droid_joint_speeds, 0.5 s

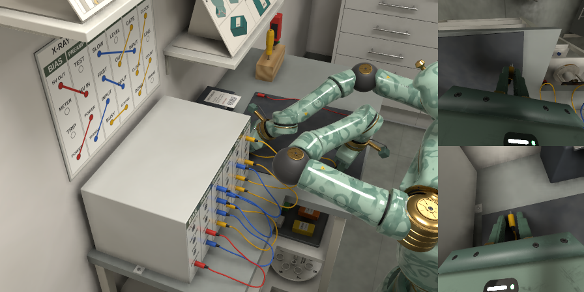R joints 112 4 -114 71 -143 56 -115, 731 34 866, 74 17 -65, 22 -97 0, 26. L joints 114 12 -89 125 -127 112 72, 378 0 900, 18 0 -98, 7 100 1, 12. Torso joints 189. Base. Camera 106 1082 1891, 42 -64 -65, -84 -55 0

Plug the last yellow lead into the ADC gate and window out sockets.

[-0.02, -0.01, -0.01, -0.02, -0.01, -0.01, 0.01, 1.00, 0.00, 0.00, 0.00, 0.00, 0.00, 0.00, 0.00, 1.00, 0.000, 0.000, 0.000, 0.000]
